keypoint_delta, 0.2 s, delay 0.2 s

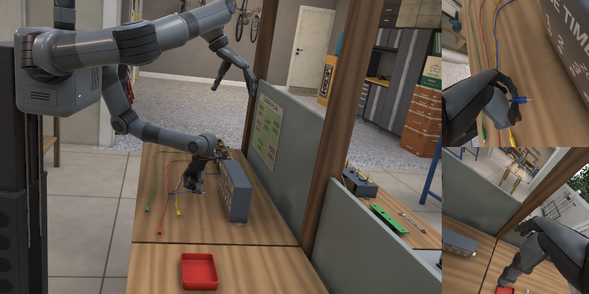R 63 194 1229, 0 100 0, 100 0 -5, 96, tips 17 -13 122, 29 106 123, 6 107 125, -18 107 121. L -23 660 1419, 6 88 -47, 46 -45 -77, 0, tips 17 -34 107, 25 -55 108, 6 -45 64, -14 -43 56. Base. Camera 705, 4 30 95, 99 -13 0

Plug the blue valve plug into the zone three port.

R500500500500500500500500500t500500500 L484509522513496497508497493t503487494i499511493m500500500r500500500 B500500500
